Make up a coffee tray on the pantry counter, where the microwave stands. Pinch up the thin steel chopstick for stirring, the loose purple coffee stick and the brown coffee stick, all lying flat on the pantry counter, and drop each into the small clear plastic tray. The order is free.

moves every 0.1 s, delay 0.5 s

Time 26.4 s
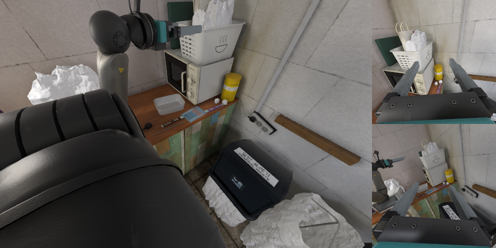C546 R589546272474507596589541521080e574571162 L502518371564507576577498436080e444576312

hold
R500502500 L500502500
R500509500e500508500 L500508500e500508500
R500517500e500517500 L500516500e500517501
R500523500e499522500 L500523500e500523499
R500525500e498523500 L500525500e501525496
R500523500e499522500 L500523500e501523497
R500521500e500521500 L500522500e500521499
R500520500e501520500 L500521500e500520500
R500520500e500520500 L500520500e500520501
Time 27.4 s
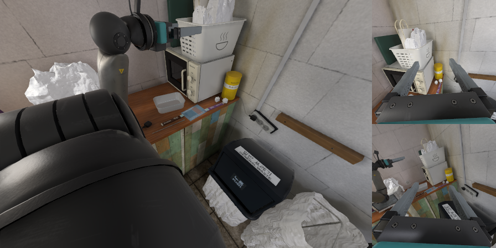C546 R589547272474507596589541520080e574570162 L502518371564507576577498436080e444575312

R500520500e500520500 L500519500e500519501
R500516500e502518500 L500516500e499516503
R500509500e503513500 L500510500e498510506
L500503500
hold
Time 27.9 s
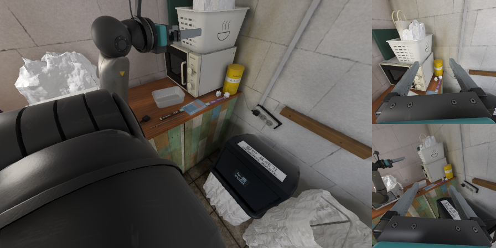C546 R589548272474507596589541521080e573570162 L502519371564507576577498436080e445577310

hold
hold
hold
L499507502498500502500
L497515504496501504494
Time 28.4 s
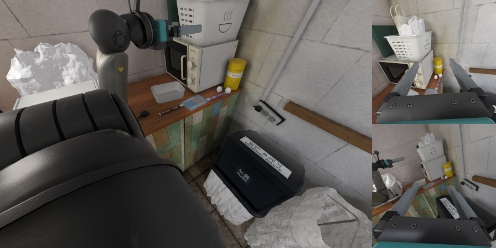C546 R589546272474507596589541521080e574571162 L502517371564507576577498436080e444576312

L493527507493501507500
L491537509491501510493
L489545511489502512500
L488550513487503513495
L487552513487503513500
L487552512487504514494
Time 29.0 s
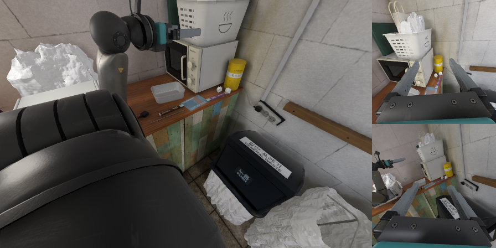C546 R589546272474507596589541521080e574571162 L501520372564511576576498435075e443576311

L487553511487504514500
L487553512488504514494
L488554511488505514500
L487554511488506513495
L487553511488507513500
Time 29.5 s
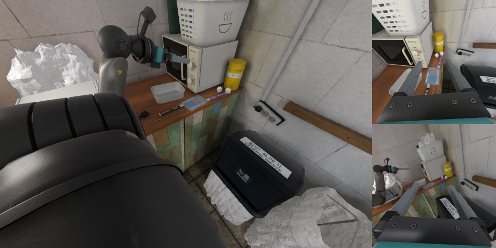C546 R589546272474507596589541521080e574571162 L495546378562541567573501432063e438577306

L488553510489507512495
L489549509490507511500
L490542507491506510500
L493530505494504507500
L496520503497502504500
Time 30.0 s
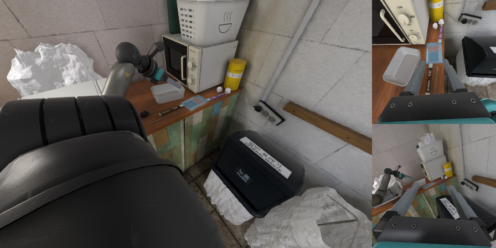C546 R589546272474507596589541521080e574571162 L488576384553570548566502425046e433573306

L498509501499501502500
hold
L500500500
hold
L500501500500500500497
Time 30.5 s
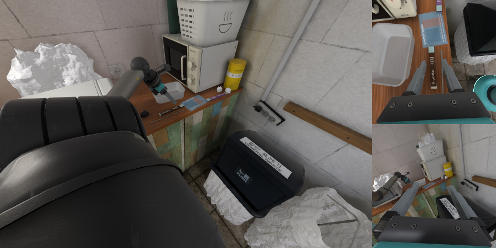C546 R589546272474507596589541520080e574571162 L482600388542586528556500417041e433568311

L501507502
L501514504500500500495
L501522505
L501526505500499500500e508509498
L501523503
L500516502
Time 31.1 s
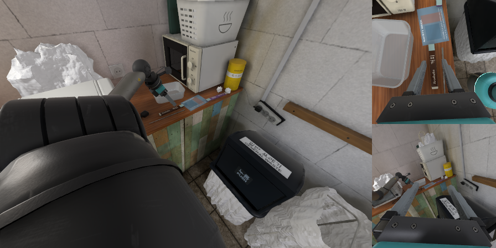C546 R589546272474507596589541520080e574571162 L482603388541587527555500416038e433568312

L500508501
L500502500500500500497
hold
hold
hold
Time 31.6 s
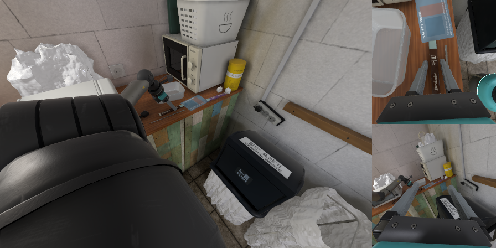C546 R589546272474507596589541520080e574571162 L482613390540587527555500417033e436571311

hold
L500501501500500500496
hold
L500501501500500500496
hold
L500501500500500500496
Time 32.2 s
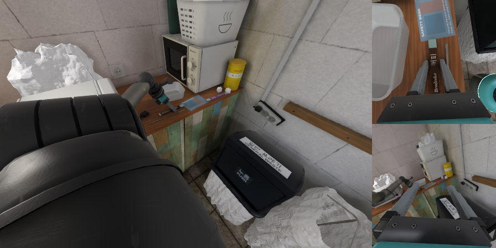C546 R589546272474507596589541521080e574571162 L482616390540587527555500417030e436571311

hold
hold
hold
hold
hold
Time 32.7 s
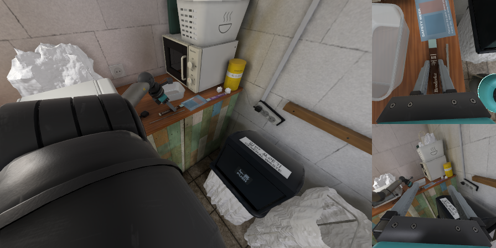C546 R589546272474507596589541521080e574571162 L482616391540587527555500417022e436571311

L500495500
L500487501
L500476507502501501500
L500469515504502502500
L500465526505502503500
L499467535506500503500
L495474542505496502500
L489483545502492500500e518476526
L486492543501489499500
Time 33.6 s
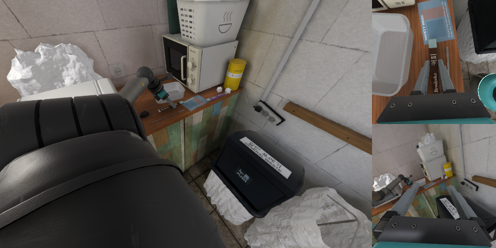C546 R589546272474507596589541521080e574571162 L482609393540587528554502416022e436569313

L486501536500489499500
L490507523500492499500
L495510511501496500500
L499508504501498500500
hold
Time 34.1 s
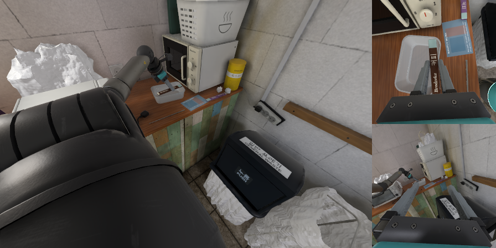C546 R589546272474507596589541520080e574571162 L479595414535586536560509420022e441555326

hold
hold
L500508500
L500517501
L500526501500501500500
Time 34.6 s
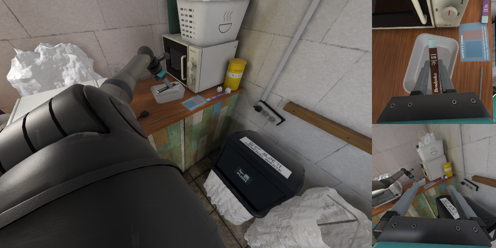C546 R589546272474507596589541520080e574571162 L475598422532586540568509427022e448551331

L500531501
L500527501
L500519500500500500510
L500509500500500500509
hold
hold
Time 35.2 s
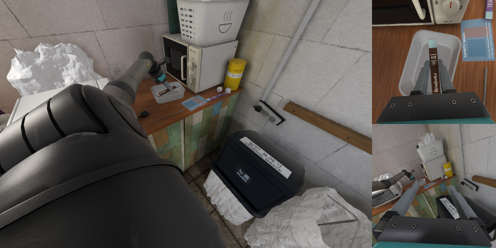C546 R589546272474507596589541520080e574571162 L475605423532586540567509427022e450553331

hold
hold
L500494500
L500487500500501500500
L502476498500502499500
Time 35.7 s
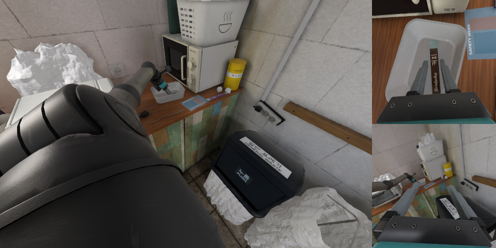C546 R589546272474507596589541520080e574571162 L475613423532586540567509426031e453555332

L507469496499502498500e493494500
L519469491497502498500
L533476485496502497503
L541486482496503497500
L545494482496503497500
L549499487497503497500
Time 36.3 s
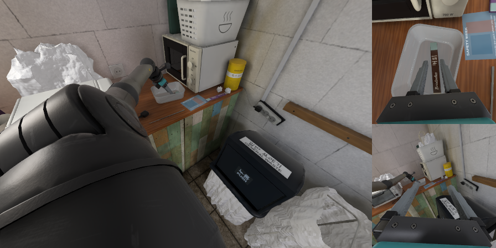C546 R589546272474507596589541520080e574571162 L476608422533586539566509425031e451554331

L550502491499504497503e524510503
L550504495501504496500e528512503
L550506499502504495500
L550507502503505495500
R500500500 L548508504504506496503
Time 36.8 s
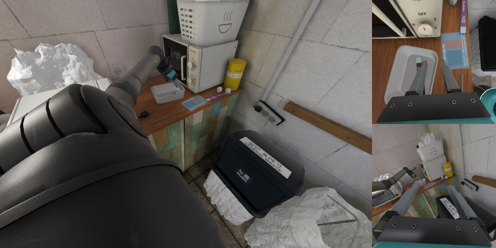C546 R589546272474507596589541520080e574571162 L494597415539586533563501422034e451554331

L543510504505505496500
L536511504504504496500
L523511503
L512510501502501499500
L504507500
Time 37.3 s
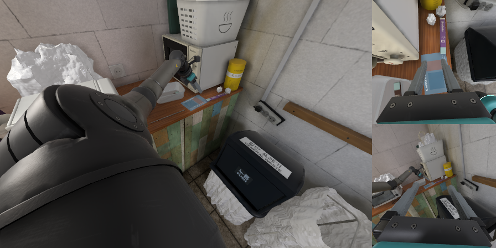C546 R589546272474507596589541520080e574571162 L522599413547583530557498418037e466559333

hold
hold
hold
hold
hold
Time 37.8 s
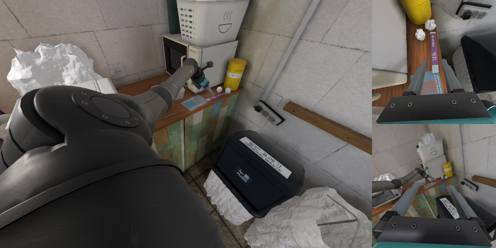C546 R589546272474507596589541520080e574571162 L538605414553578532551500414040e478559333

L499499501
hold
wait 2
L503505502500500500497
L505511504500500500496
L507517504500500500496
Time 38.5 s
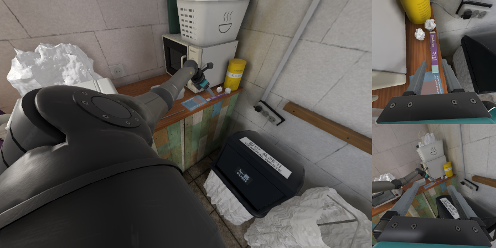C546 R589546272474507596589541520080e574571162 L538605414554578532551500414040e478559333

L508520504500500499496
L506518503500500500497
L503513501
L500507500500500500500
hold
hold
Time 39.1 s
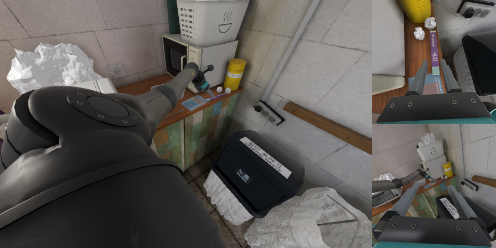C546 R589546272474507596589541520080e574571162 L540610415554578532551500414034e482558334

L500501500500500500496
hold
L500501500500500500496
hold
L501501499499500500496
